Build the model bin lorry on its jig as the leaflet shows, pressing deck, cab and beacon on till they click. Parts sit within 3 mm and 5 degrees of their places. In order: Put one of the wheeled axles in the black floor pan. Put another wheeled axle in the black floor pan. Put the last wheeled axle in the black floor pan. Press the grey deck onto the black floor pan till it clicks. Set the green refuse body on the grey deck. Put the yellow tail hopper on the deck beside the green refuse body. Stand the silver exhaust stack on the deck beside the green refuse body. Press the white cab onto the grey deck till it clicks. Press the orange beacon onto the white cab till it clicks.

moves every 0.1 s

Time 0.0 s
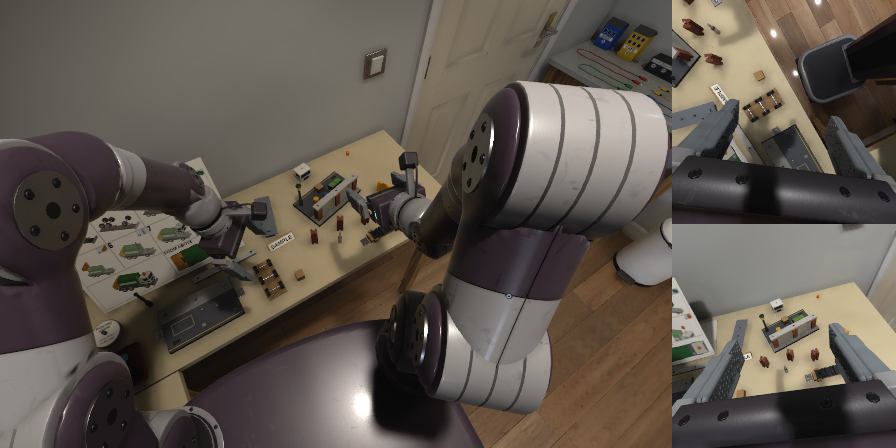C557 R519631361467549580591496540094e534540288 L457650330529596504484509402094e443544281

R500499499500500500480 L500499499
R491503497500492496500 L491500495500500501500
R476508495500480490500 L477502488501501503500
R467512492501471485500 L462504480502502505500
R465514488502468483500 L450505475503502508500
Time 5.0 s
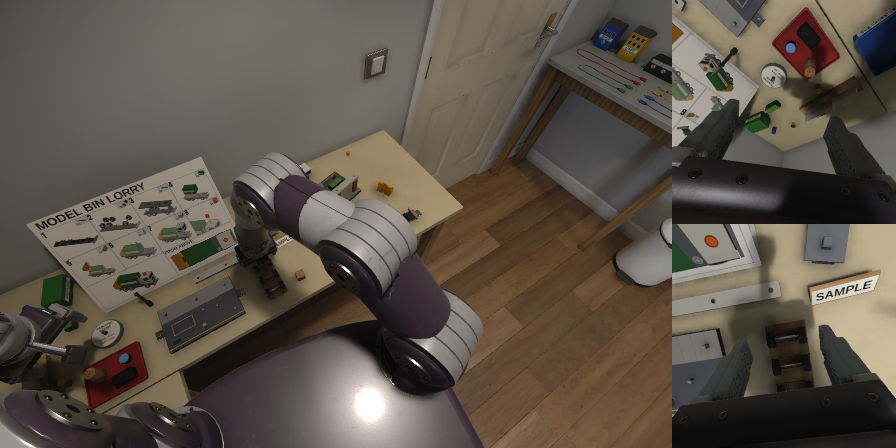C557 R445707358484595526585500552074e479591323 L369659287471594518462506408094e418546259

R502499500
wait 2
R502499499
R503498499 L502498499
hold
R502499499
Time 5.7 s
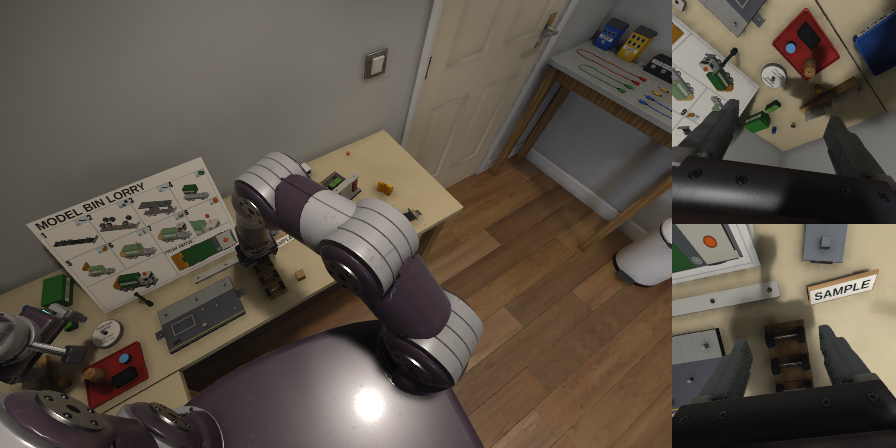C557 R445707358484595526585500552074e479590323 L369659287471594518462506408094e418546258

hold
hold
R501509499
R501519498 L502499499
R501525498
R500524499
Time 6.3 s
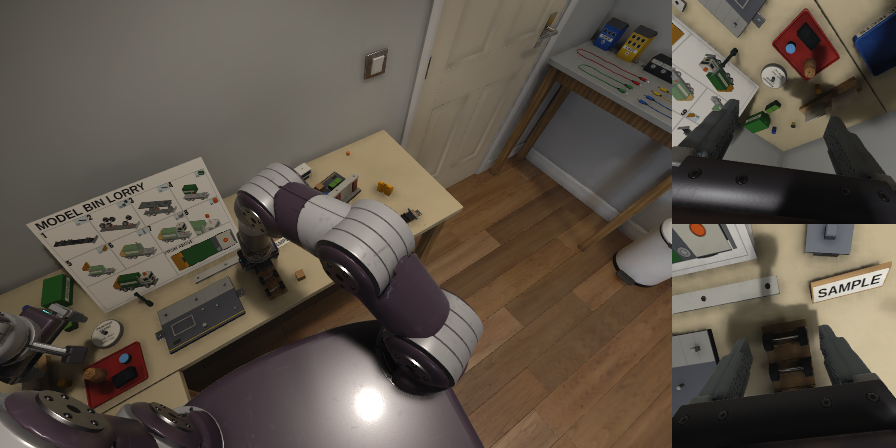C557 R445712358484595526585500552074e478597323 L369659287471594518462506408094e418546258

R501520499
R501514499
R501507499
hold
hold
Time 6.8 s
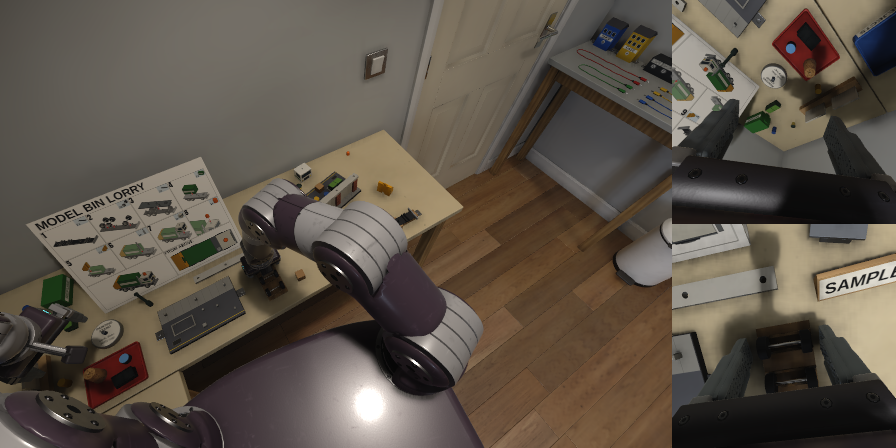C557 R445721357484595526585500552074e478604323 L369659287471594518462506408094e418546258

hold
R502499500501500500460
R502499500501500500460
R501499499500500500460
R501499499500499500490
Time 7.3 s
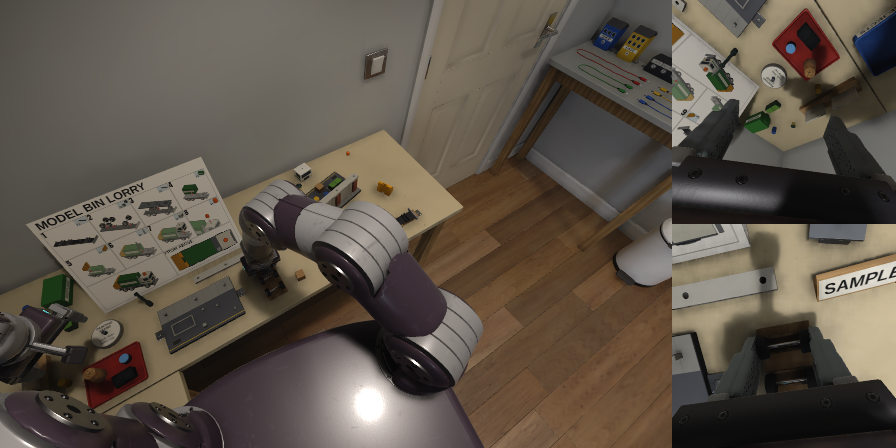C557 R445721357484595526585500552053e478604322 L369659287471594518462506408094e418546258

R501499499500499500490
R501499500500500501490
hold
hold
hold
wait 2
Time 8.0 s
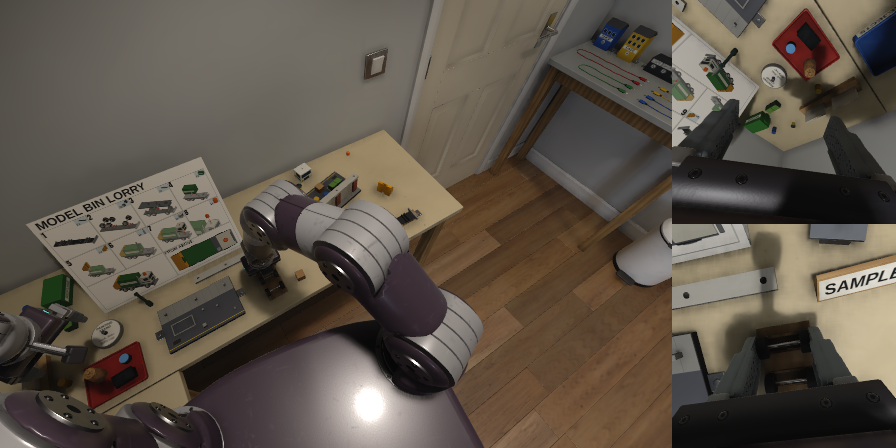C557 R445721357484595526585500552053e479604322 L369659287471594518462506408094e418546258

R501484499
R502467500500501500500
R509453502499503499500
R519450506498507499500
R537462513498512499500
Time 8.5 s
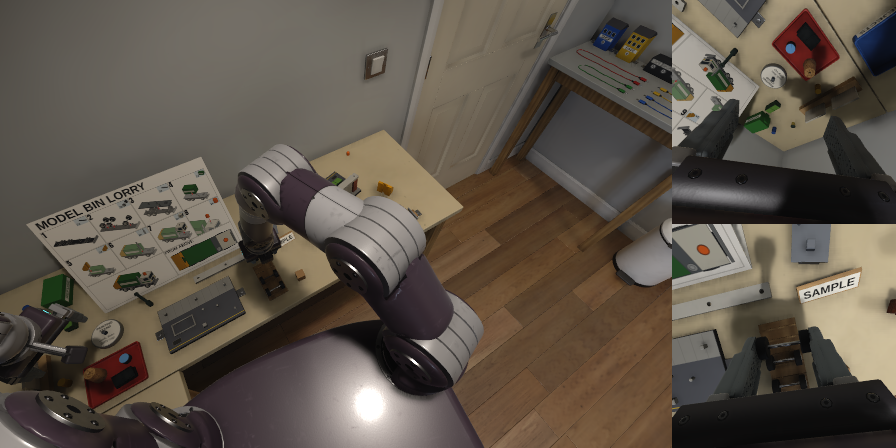C557 R448704359485595526588500548053e481587323 L369659287471594518462506408094e418546259

R555478520497517499500
R564489524497521498500
R566493525497524498500
R566495524498527498500
R566495524499528498500
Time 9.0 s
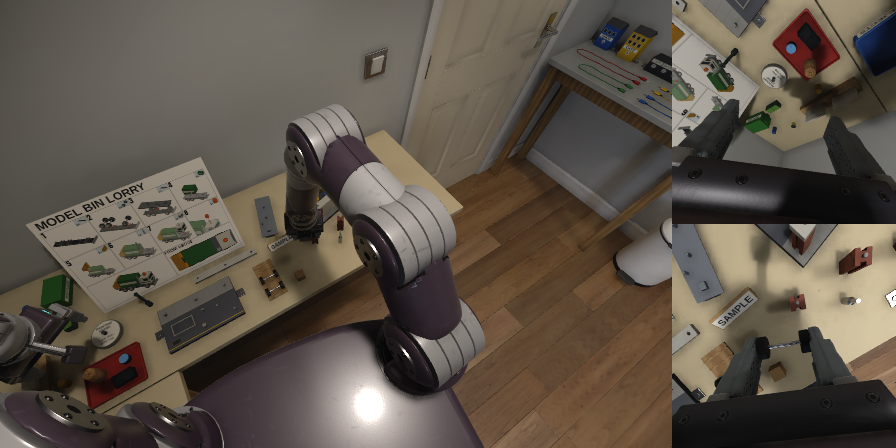C557 R482697372498597525600501507053e497578332 L369659287471594518462506408094e418546258

R565495524500529497500
R566495524500530497500
R567495524501530497500
R566495524502530497500
R565494524503529496500
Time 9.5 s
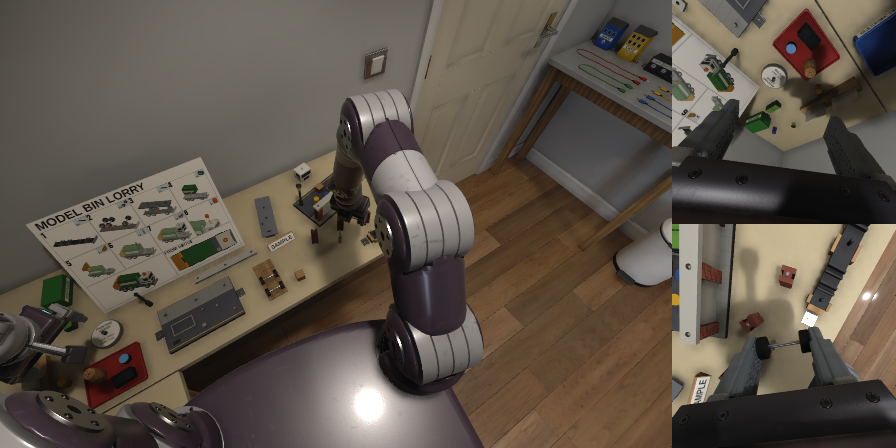C557 R516695385514596522589497455053e514577341 L369659287471594518462506408094e418546258

R565494525504528496500
R565494525505527497500
R565495524505525497500
R563502524505522497500
R558511522505519497500
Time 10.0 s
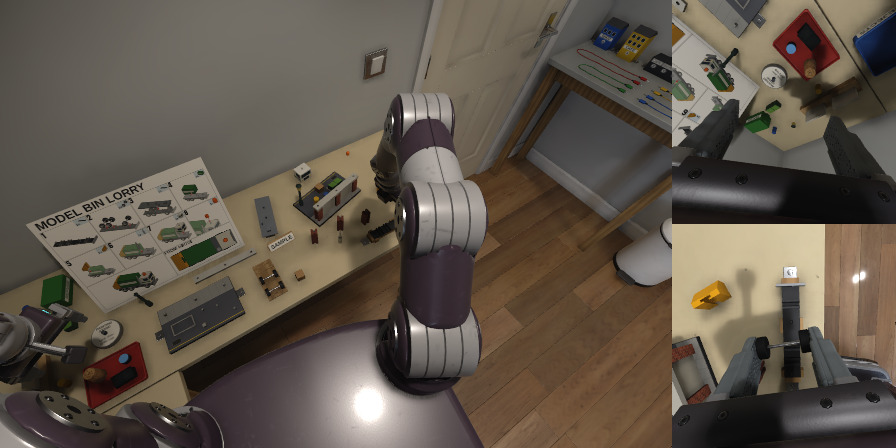C557 R549694398528594520561499421053e531581347 L369658287471594518462506408094e418546258

R540527514504513497500
R520539507503508498500
R507539502
R501530499
R500516499
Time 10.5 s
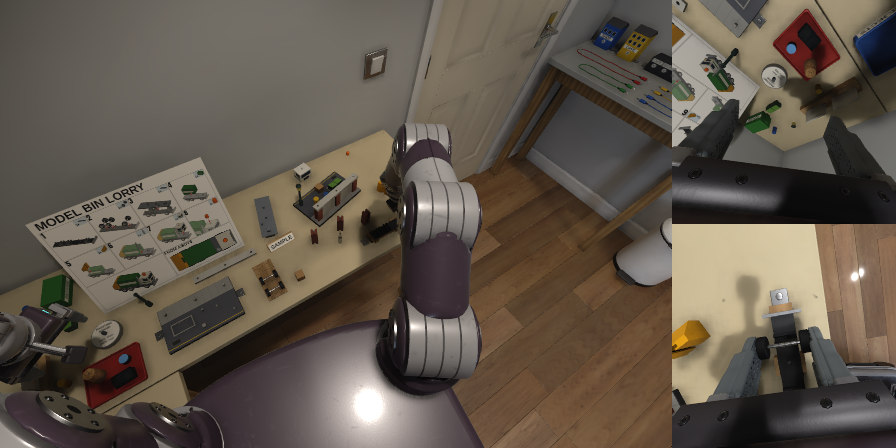C557 R557711401532593519552500415053e536599352 L369659287471594518462506408094e418546258

hold
hold
hold
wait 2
R499499499
R498499499
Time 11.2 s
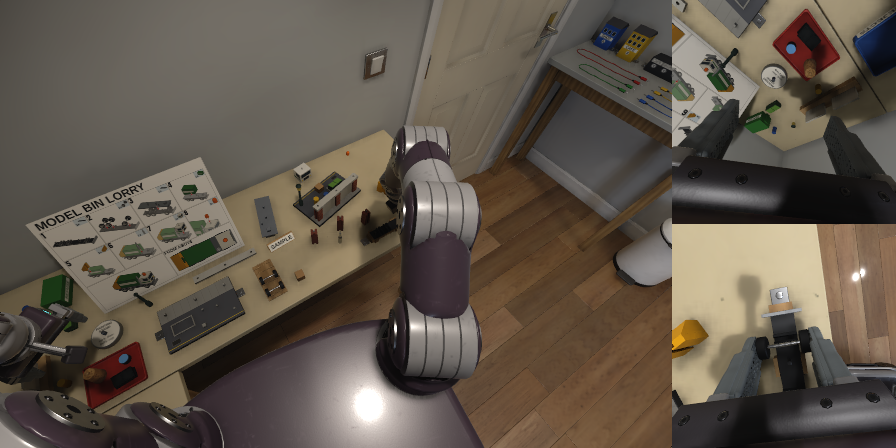C557 R557712401532593520553500415053e536600352 L369659287471594518462506408094e417546258

hold
hold
hold
R503502500500501500500
R505506500
R503508500500501500500
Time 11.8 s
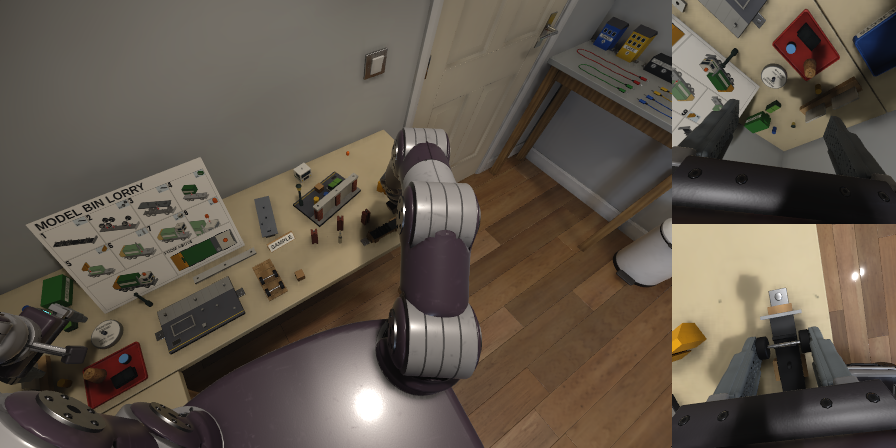C557 R558713401532593519552500414053e537602352 L369659287471594518462506408094e418546258

R501507499
R500505499
R500505499
R500505499
R500505499
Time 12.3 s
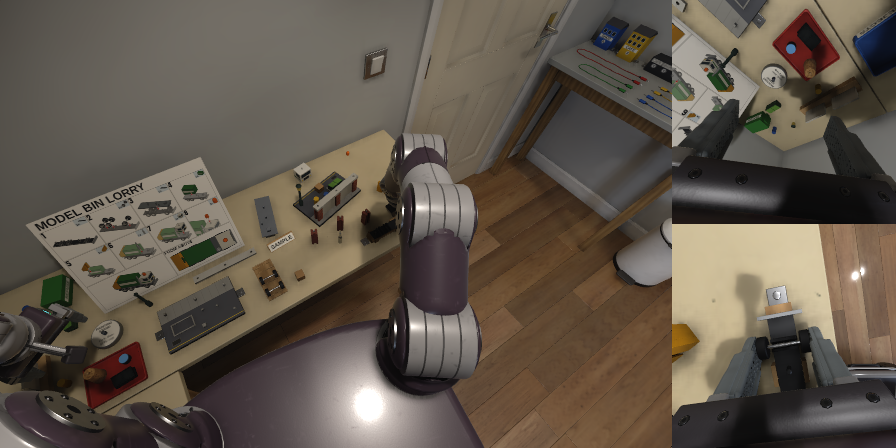C557 R558717401532593519551500414053e537605353 L369659287471594518462506408094e418546258

R500505499
R500505499
R500504499
R500503499
R500502499
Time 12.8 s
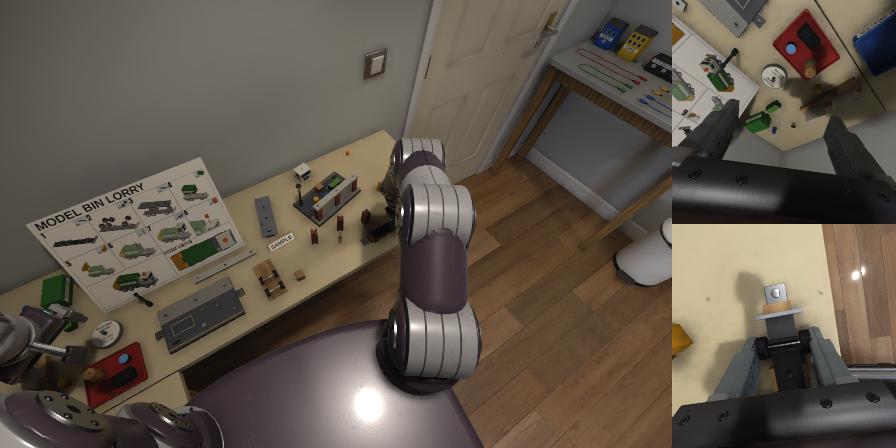C557 R558720401532593519551500414053e537608353 L369659287471594518462506408094e417546258

hold
hold
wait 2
R501500499500500500513
hold
hold
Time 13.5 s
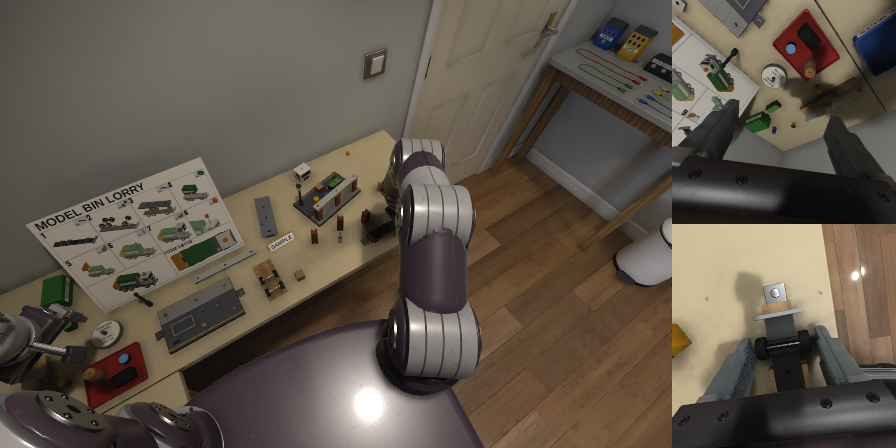C557 R558720401532593519551500414066e537608353 L369659287471594518462506408094e417546258

hold
R500491499
R500477499
R499462499
R499449499499499500500
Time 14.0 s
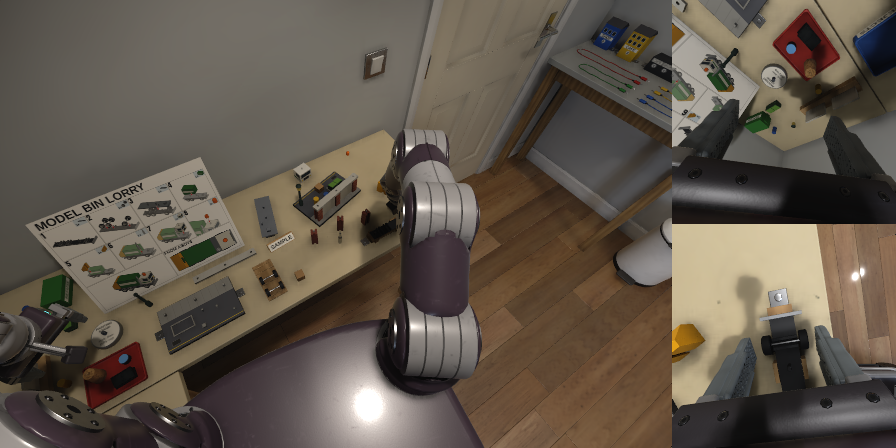C557 R558714401532593519551500414066e537600352 L369659287471594518462506408094e417546258

R489448494498495501500
R472457485497489501500
R457473477496484502500
R447490472495480502500
R443500470494478502508
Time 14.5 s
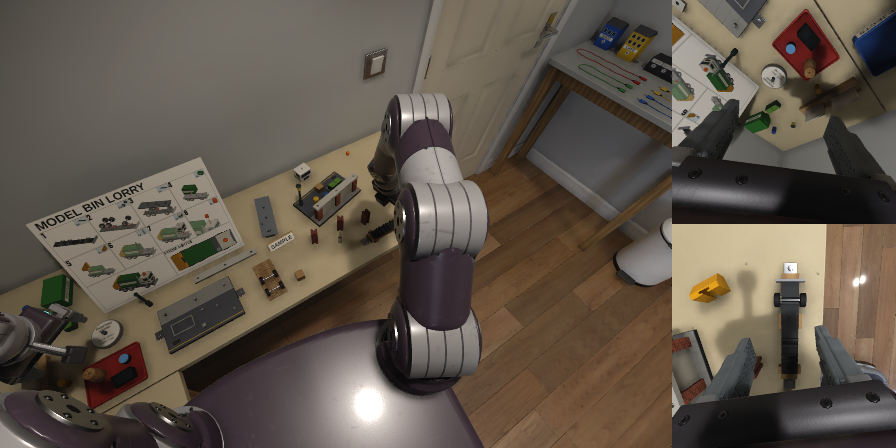C557 R541694394526594522569497428066e528580346 L369659287471594518462506408094e417546258

R441504470495476503500
R441505470495474503500
R441505468496472503500
R441504469497471504500
R441504469498470504500
